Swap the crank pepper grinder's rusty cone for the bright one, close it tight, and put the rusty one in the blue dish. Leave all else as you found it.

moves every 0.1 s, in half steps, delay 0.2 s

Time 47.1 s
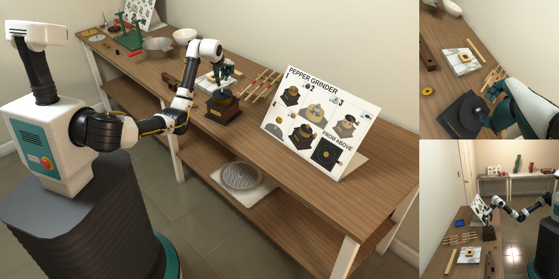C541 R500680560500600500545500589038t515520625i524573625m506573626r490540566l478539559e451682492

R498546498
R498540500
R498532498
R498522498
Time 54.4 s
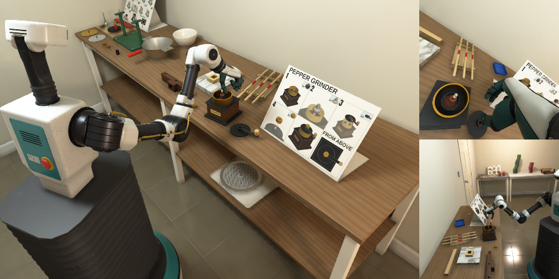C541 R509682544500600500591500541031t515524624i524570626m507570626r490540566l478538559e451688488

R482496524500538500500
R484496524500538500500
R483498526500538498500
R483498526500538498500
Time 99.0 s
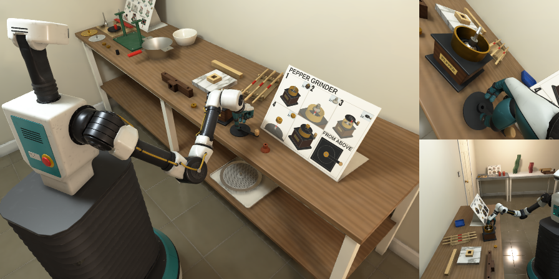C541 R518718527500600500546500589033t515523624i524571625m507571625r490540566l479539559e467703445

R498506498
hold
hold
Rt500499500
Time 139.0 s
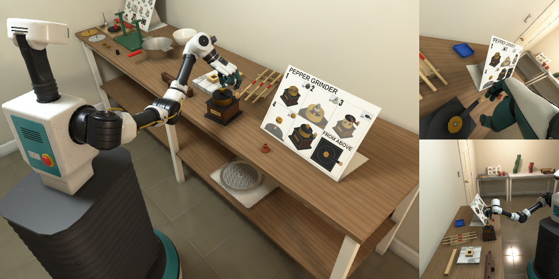C541 R510680544505600500594495467037t515521625i524574625m507573625r490540565l479539559e443677501

R553496404499488488500
R555496404499488488500
R555496404499488490500
R555496404499488490500
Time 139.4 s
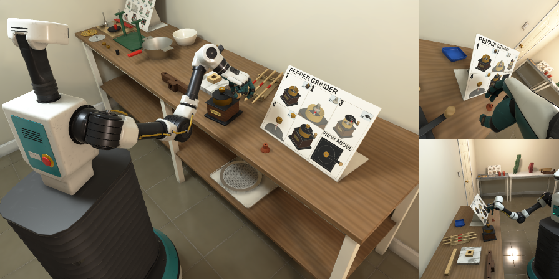C541 R522680524513599501596488475037t515521625i524574625m507573625r490540566l479539560e453688488

R555498404499488490500
R555510404499488488500
R549524413499490490500
R534556436499494494500
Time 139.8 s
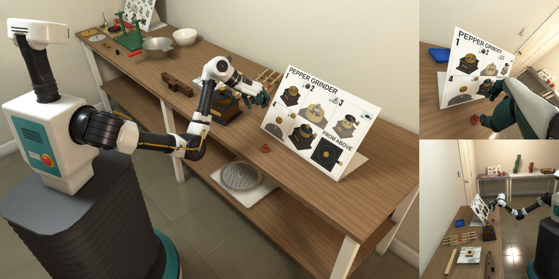C541 R533680507519598501597482483037t515521625i524574625m507573625r490540566l479539560e466694467

R518582462
R507602485
R500600496500500498500
R496586500
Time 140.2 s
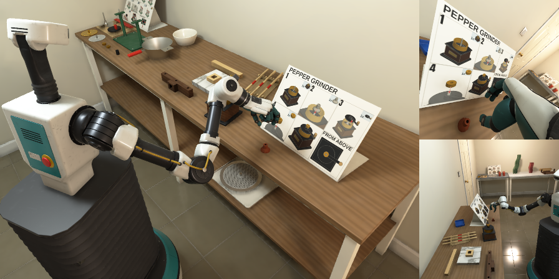C541 R541694493523597502597477488037t515521625i524574625m507573625r490540566l479539560e474697439

R498564498
R498534498
R498512498
R498500500
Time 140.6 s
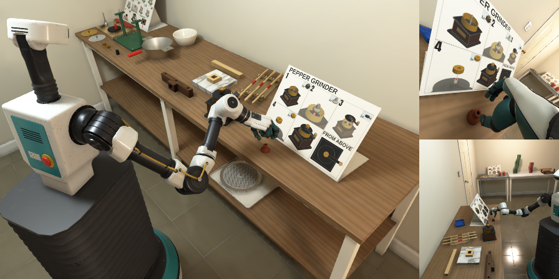C541 R542710493524597502596477488037t515521625i524573625m507573625r490540566l479539560e468703433

hold
hold
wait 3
R498494502
hold
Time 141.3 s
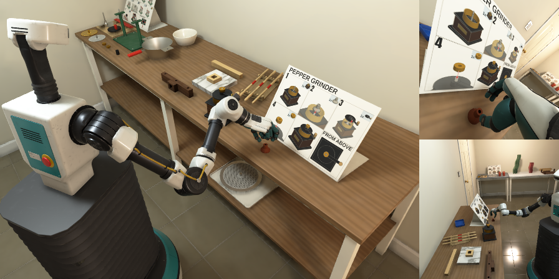C541 R542711493524597502596477488037t515521625i524573625m507573625r490540566l479539560e468703432

hold
R498496498
hold
hold
R498514500
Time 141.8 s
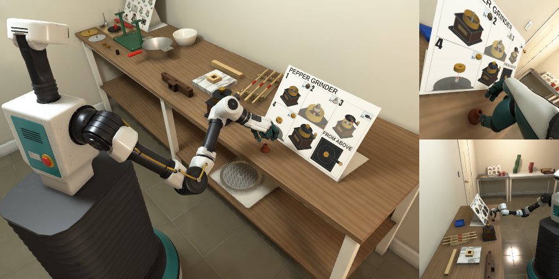C541 R542711493524597502596477488037t515521625i524573625m507573625r490540566l479539560e468704433

R496534500
R496542498
R496534498
R496524498
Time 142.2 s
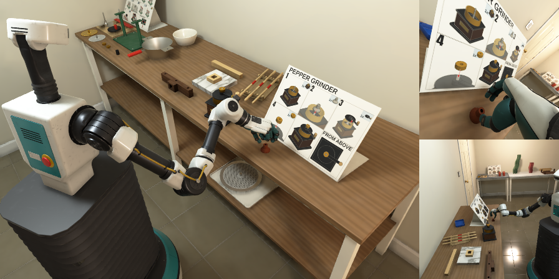C541 R542715493523597502597477488037t515521625i524573625m507573625r490540566l479539560e466705432

R496516500
hold
hold
hold
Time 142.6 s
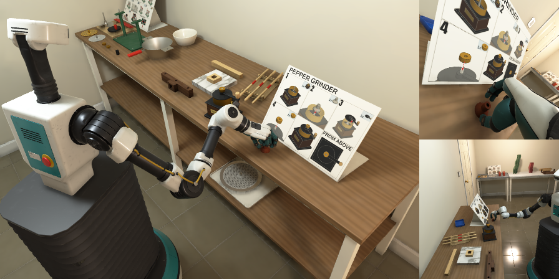C541 R541721493524597502596477488037t515521625i524573625m507573625r490540566l479539560e464707432

Rt500506500i500495500m500495500
hold
Rt500506500i500495500m500495500
Rt500505500i500495500m500495500
Rt500505500i500495500m500495500
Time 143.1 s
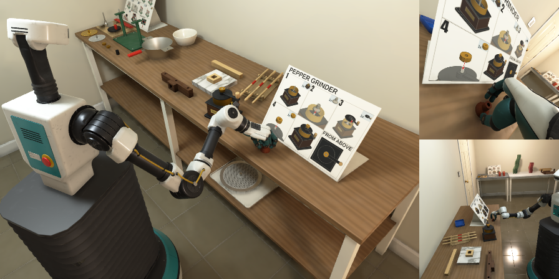C541 R541721493524597502596477488029t515525625i524570625m507569625r490540566l479539560e464707432

Rt500505500i500495500m500495500
Rt500505500i500495500m500495500
Rt500505500i500495500m500495500
Rt500499500i500494500m500495500
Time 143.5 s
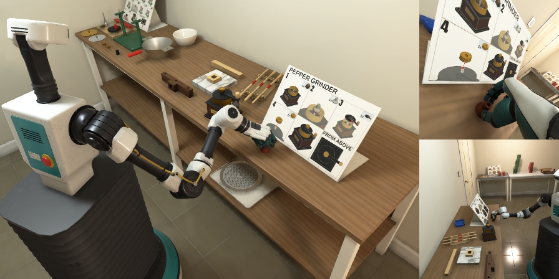C541 R541721493524597502596477488017t515531625i524564626m507563625r490540566l479539560e464707432

Rt500504498i500498499m500499499
Rt501509497i499497498m500498498r500500498l500501499
Rt501514496i499497498m499497498r500500497l501500497
R498494498i499495498r500500497l501500497
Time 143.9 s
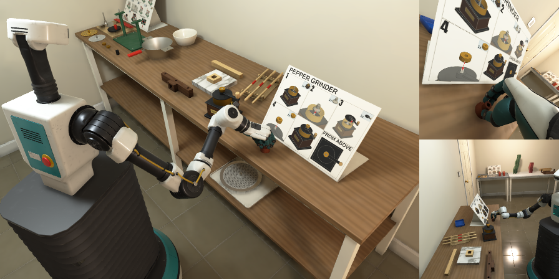C541 R541721493524597502596477488013t515531625i524560626m507559625r490540566l479539560e464707432

R498482498i499494498m500495498r500500497l501501497
R498468500r500500497l501500497
R498456500r500500497l500500498
R498448500r500500497l500500498
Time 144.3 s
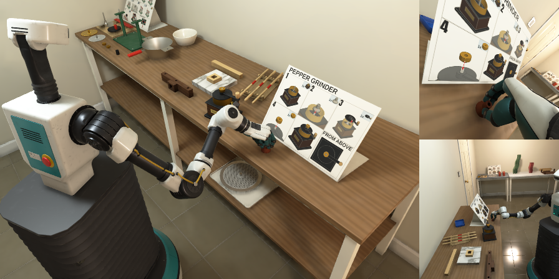C541 R541721493524597502596477488010t515535624i524560625m506560625r490540563l479539556e464707431

R498428498
R500408498r500501497l500501498
R502394496
R504386496
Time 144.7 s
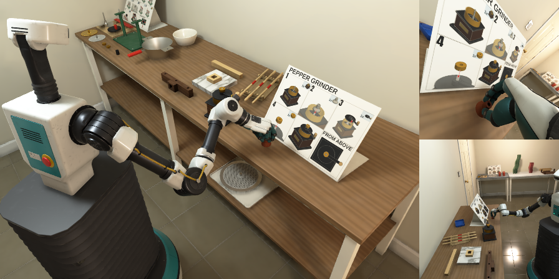C541 R542711493524597502596477488010t515534624i524560625m506560625r490540559l479540554e468703433

R505384493r500501499l500501499
R509384491
R515384486
R518388482r500501499l500501499
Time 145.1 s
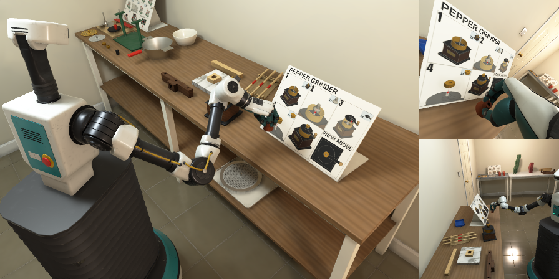C541 R543692493524597502596477488010t515534624i524560625m506560625r490541557l478540552e475695438

R522400480500504500500
R526410479500512500500
R530424479500524500500
R532434477500534498500
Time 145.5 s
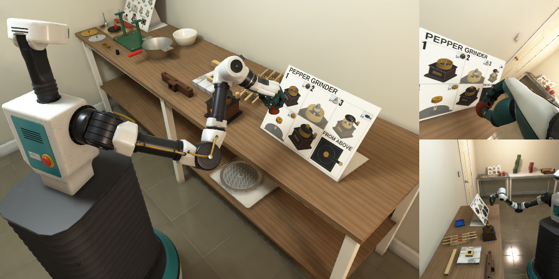C541 R546670490523597502597477488010t515534624i524560625m506560625r490542556l478542551e481684446

R537446470500538498500
R543454466500538498500
R547468463500536498500
R543480468500532498500
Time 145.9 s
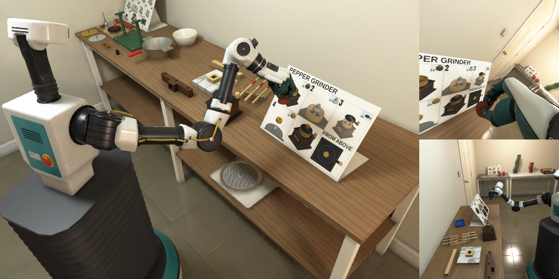C541 R554654484523597497592477467010t515534624i524560625m507560625r490542556l478542551e482674460

R528490479500520498500
R509494491
hold
hold
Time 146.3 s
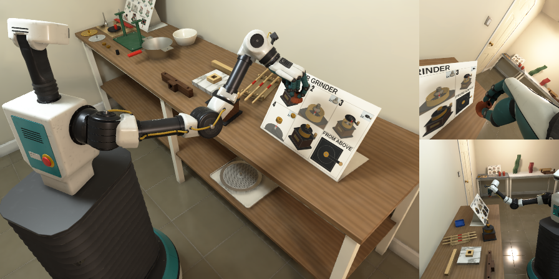C541 R563650478522597493583478449010t515534624i524560625m507560625r490542556l478542551e483665465

hold
hold
R496494498
R496482498e498484500
R496464496e496464498
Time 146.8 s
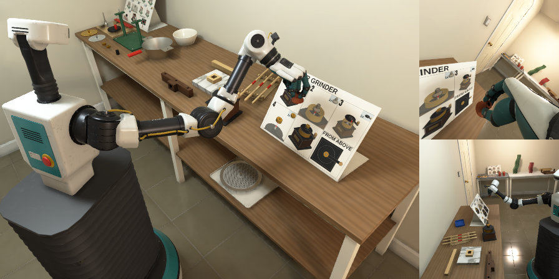C541 R564650478522597492582477448010t515534624i524560625m507560625r490542556l478542551e483665465

R496444496e494446499
R494440497e492440501
R496444500e492442503
R498452502e492446501
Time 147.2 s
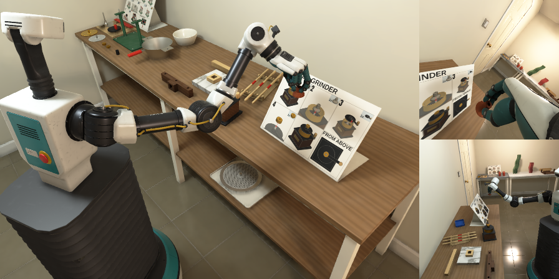C541 R563642477523597493582477448010t515534624i524560625m507560625r490542556l478542551e483659465

R498462502e494454497
R498478502e493468493
hold
hold
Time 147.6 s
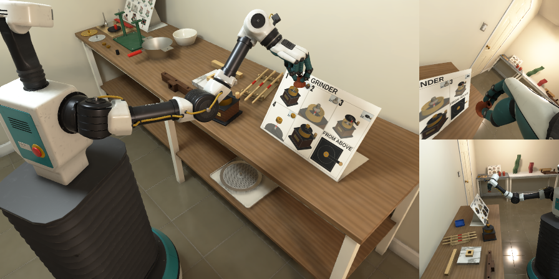C541 R563634478522597492582477448010t515534624i524560625m507560625r490542556l478542551e481648466

hold
R496494498
hold
hold
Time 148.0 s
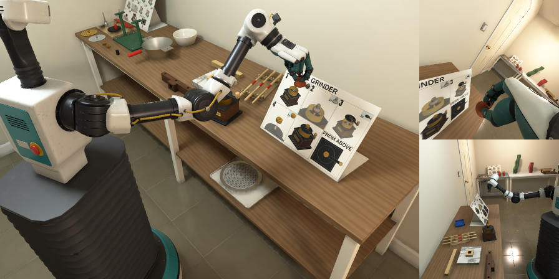C541 R564634478522597492582477448010t515534624i524560625m507560625r490542556l478542551e480646465

B504498503
B511494508
B519489513
B527485518
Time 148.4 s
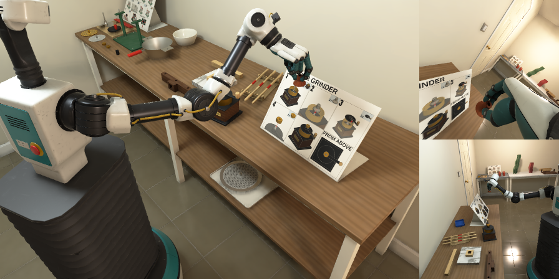C541 R563634478523597493583477449010t515534624i524560625m507560625r490542556l478542551e481647466

B534481523
B540478527
B543476530
B546475532
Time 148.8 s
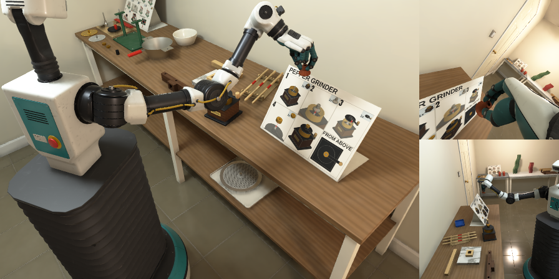C541 R571634495523597494585477453010t515534624i524560625m507560625r490542556l478542551e489646479

B548475533
B548474533
B546475532
B543477530
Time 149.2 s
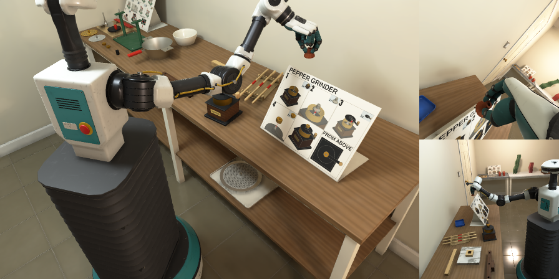C541 R583634528523597496589477461010t515534624i524560625m507560625r490542556l478542551e502646503

B538480526
B533482522
B526486517
Rt500510497r499501500 B518490512
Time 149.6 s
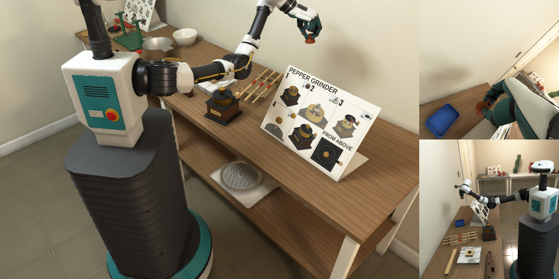C541 R592634563523597498592477469010t515534624i524560625m507560625r490542556l478542551e513647527

B509494507
hold
hold
hold
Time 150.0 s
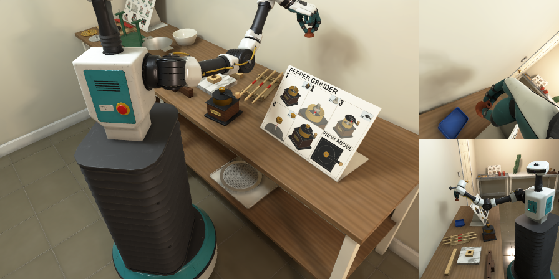C541 R594634574524597498593477472010t515534624i524560625m507560625r490543556l478542551e517647538

hold
hold
hold
hold
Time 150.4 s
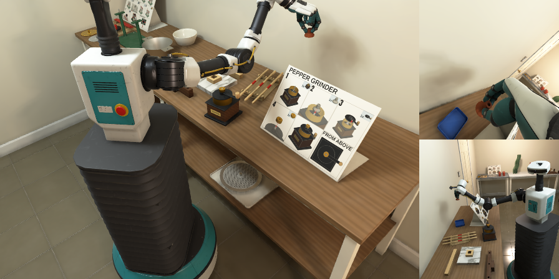C541 R593634573524597499593477472010t515534624i524560625m507560625r489543556l478542551e517646539

hold
R502518498
R508544499498500500500
R514570499498502500500
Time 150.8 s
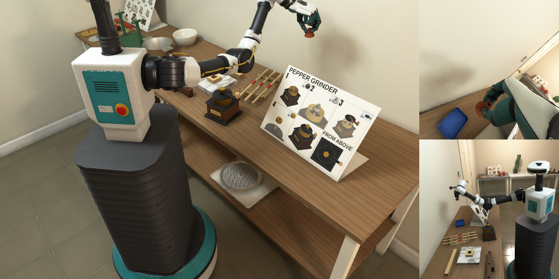C541 R594634573524597499593477472010t515534624i524560625m506560625r489543556l478542551e517646539

R518580498498502502500
R520588498498502502500
R518588498496502500500
R516592498496502500500
